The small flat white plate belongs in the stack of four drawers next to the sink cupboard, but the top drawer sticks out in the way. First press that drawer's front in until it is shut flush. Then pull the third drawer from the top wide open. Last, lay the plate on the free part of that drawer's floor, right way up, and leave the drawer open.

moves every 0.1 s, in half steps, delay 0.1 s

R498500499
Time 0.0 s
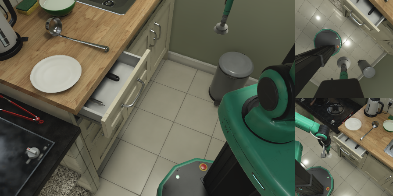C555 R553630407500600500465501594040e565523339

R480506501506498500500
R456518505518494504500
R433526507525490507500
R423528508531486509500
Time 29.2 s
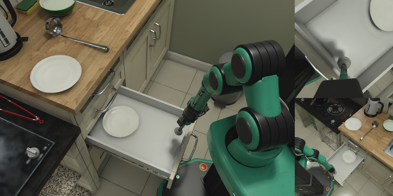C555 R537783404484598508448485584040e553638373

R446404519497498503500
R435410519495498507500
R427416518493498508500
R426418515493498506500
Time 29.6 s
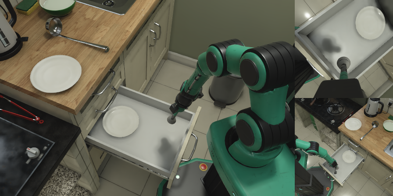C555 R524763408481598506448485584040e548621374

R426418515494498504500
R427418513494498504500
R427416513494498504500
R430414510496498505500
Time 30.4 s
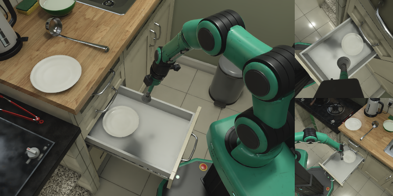C555 R494726413477597500447487584040e538598369

R431410502499500502500
R431412502
R427414501501500503500
R426418498
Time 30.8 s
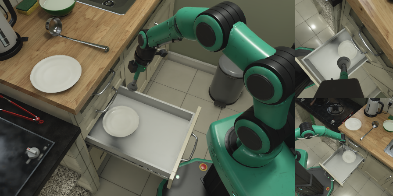C555 R479707414476597501447486584040e535591364

R424420498502502501500
R418426497504502501500
R412434497506502502500
R405448497506502502500
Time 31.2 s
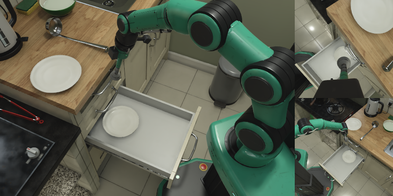C555 R462691414475597503448484584040e529589362

R399460497508502503500
R394474497507504505500
R391484496509504505500
R393494495510504508500
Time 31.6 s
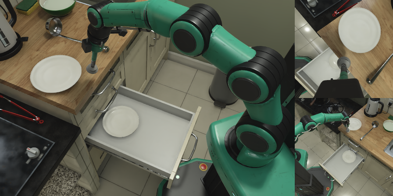C555 R439683414474596509451479584040e517597362

R400500493510504508500
R415502494510504508500
R431502496508502507500
R462498499
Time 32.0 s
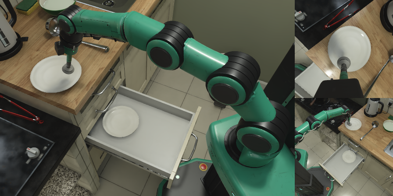C555 R419683412471594516454471584040e506608361

R490498498503500503500
hold
hold
hold
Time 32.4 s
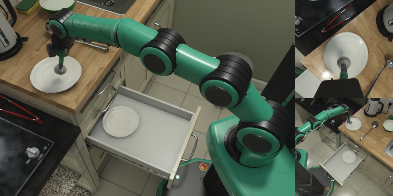C555 R416683412469593518454469583040e506609361

hold
hold
hold
R504496500
Re497482503
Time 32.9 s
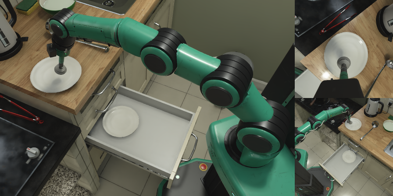C555 R416683412469593518454469583040e506608361

hold
hold
R495526507e490508509
R491552514e484530513
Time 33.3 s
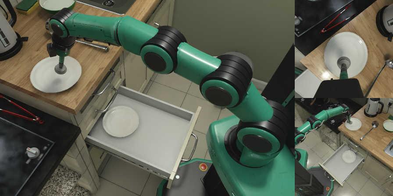C555 R416685413469593518454469583040e505608361

R488558515
R490548511
R490532509
R492528505
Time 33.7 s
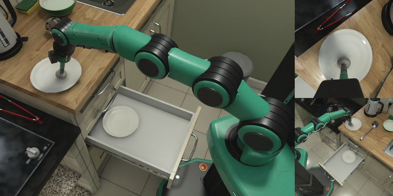C555 R413696416469593518454469583040e502618364

R492522504
R495520502
R497514501
R502510501500500500460
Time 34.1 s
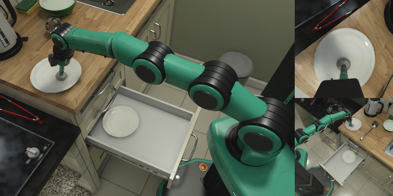C555 R411700417469593518455468583040e500623365

Re495492502
R504506500
hold
hold
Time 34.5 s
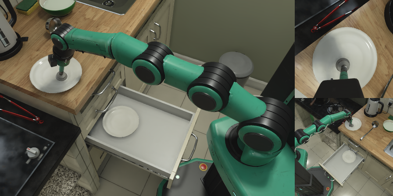C555 R412700417469593518454469583000e500624365

hold
hold
hold
hold
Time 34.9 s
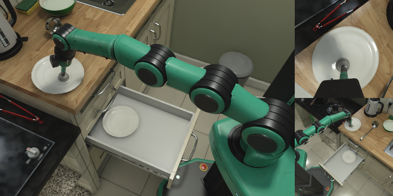C555 R413700416470594518454470584000e500625365

hold
R498488499500500500500
R511470493498500499500
R521446491499500497500
R533434486498500495500
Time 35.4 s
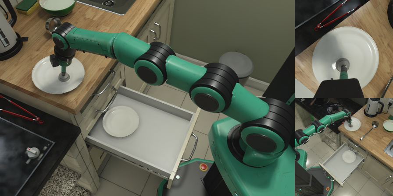C555 R415697415471594516454471584000e502617364

R553436483496500492500
R573444482496500492500
R589458484498502493500
R599472485498502493500
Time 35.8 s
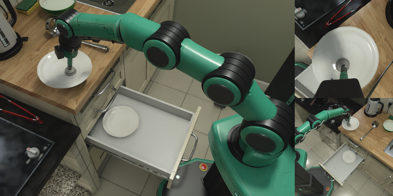C555 R428684411477596514452476585000e511597361

R605488486500502494500
R605496486501500496500
R606506484501500496500
R604514483501502496500
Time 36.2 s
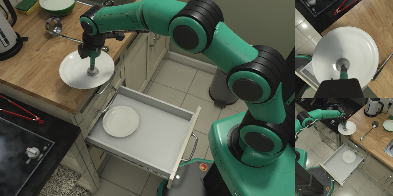C555 R452683407481597514452479585000e525582356

R602526482503502497500
R597536485503502497500
R590552486502500494500
R581566487502500494500
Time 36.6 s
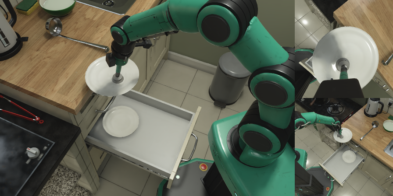C555 R474689403484598515452479585000e534576353

R570580490501500496500
R560588492501500496500
R551594495
R546598498503500499500
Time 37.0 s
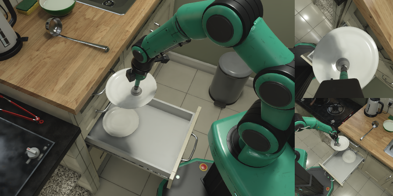C555 R489707400488598515451481585000e534581357

R541600498
R537602497500500500500
R536604496
R535604498501500503500
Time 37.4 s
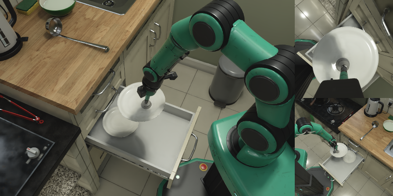C555 R498729400490598514451483585000e530594365

R535602498500498504500
R536600496500498506500
R536600494500498506500
R534598494500500506500
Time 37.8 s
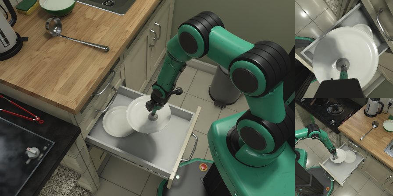C555 R506752398488598513450483585000e527610375

R531590492502500507500
R529578491501500509500
R524564494
R517552494500500506500
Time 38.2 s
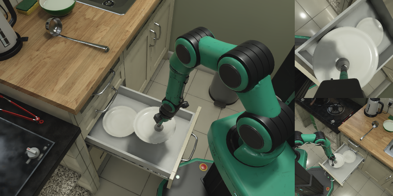C555 R513771396484598512451481585000e529627381

R508528496
R503508499
hold
hold
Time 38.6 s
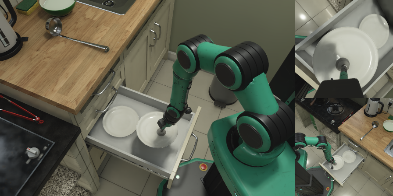C555 R515776396482598512451481585000e530630382

R497498501503500503500
R497504501
R499530502
R499556502501500503500
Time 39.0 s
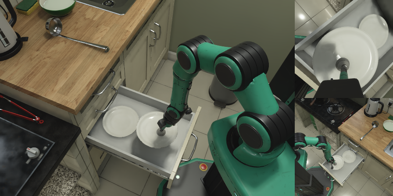C555 R515779396481597513451480585000e530633382

R500568500
R497568501
R498562499
R501554498
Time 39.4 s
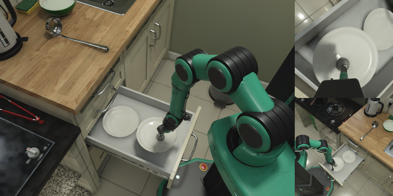C555 R515793396481597512451480585000e531648382

R499548502502500501500
R499544502
R497538501
R498532499
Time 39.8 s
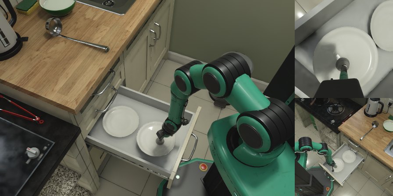C555 R515803396482598512451480585000e531658380

R497528501
R499524502
R499518502
R497514501
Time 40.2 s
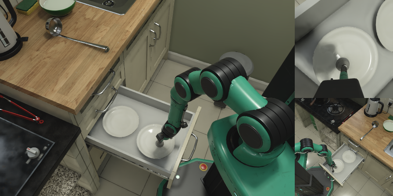C555 R515809396482597513451480585000e532663379

hold
hold
hold
R499502502500500500530
hold
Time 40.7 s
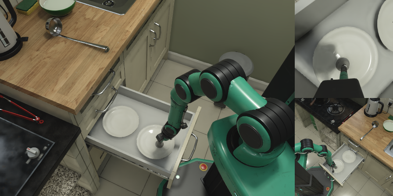C555 R515810396482597513451480585000e532664379

hold
hold
R500500500
R500490500
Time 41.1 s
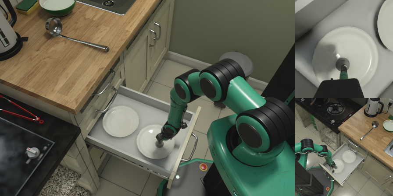C555 R515810396482598512451480585040e532664379

R500474500
R498446499
R501422498
R500404500
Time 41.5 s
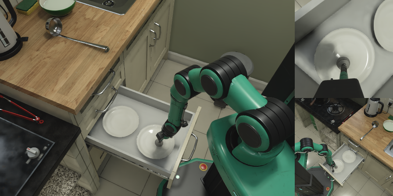C555 R515802396481597513452479585040e531653381

R501394498
R501390498
R499392497
R499408497
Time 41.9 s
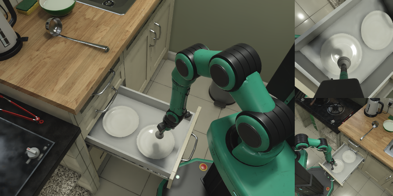C555 R515779396481597513452479585040e531630381

R500428500
R500460500
hold
R499500497
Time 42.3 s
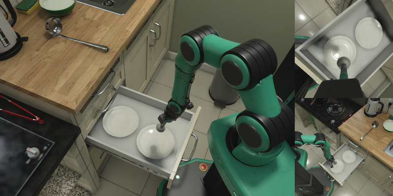C555 R515766396481597513451480585040e532620380

hold
hold
hold
hold
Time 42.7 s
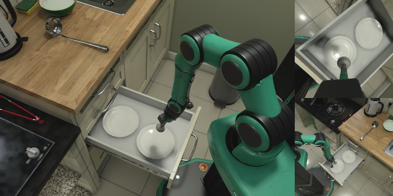C555 R515766396481597513451480585040e532621380

R498500499
hold
hold
hold
